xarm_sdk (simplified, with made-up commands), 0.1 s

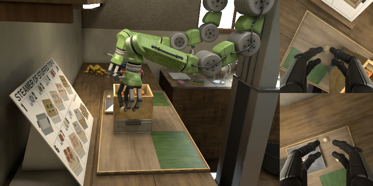R 634 -278 943, 28 -9 -96, -30 -95 1, 32, tips 18 -24 147, 18 24 147, -18 24 147, -18 -23 146. L 576 253 969, 13 8 -99, 51 -86 0, 16, tips 19 15 147, 18 -17 147, -18 -23 147, -18 23 147. Base. Camera 643 1201 1369, -11 -93 -34, -99 11 4
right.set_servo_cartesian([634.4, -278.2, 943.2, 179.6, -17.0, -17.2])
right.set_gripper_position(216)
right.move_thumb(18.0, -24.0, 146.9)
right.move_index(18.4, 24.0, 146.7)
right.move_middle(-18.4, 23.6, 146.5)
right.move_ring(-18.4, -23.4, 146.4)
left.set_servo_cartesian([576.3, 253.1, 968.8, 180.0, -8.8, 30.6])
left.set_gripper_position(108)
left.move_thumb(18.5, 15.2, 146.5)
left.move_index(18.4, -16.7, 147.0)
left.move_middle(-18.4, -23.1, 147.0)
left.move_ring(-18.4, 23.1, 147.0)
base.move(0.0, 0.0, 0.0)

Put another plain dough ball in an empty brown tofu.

right.set_servo_cartesian([634.3, -278.3, 943.1, 179.6, -17.0, -17.2])
right.set_gripper_position(217)
right.move_thumb(18.0, -24.5, 146.9)
right.move_index(18.4, 24.8, 146.4)
right.move_middle(-18.4, 24.1, 146.6)
right.move_ring(-18.4, -23.7, 146.4)
left.set_servo_cartesian([574.5, 208.1, 999.0, 179.7, -8.4, 34.6])
left.set_gripper_position(8)
left.move_thumb(18.5, 4.4, 142.2)
left.move_index(18.4, 0.9, 140.2)
left.move_middle(-18.4, -23.2, 146.9)
left.move_ring(-18.4, 23.2, 147.0)
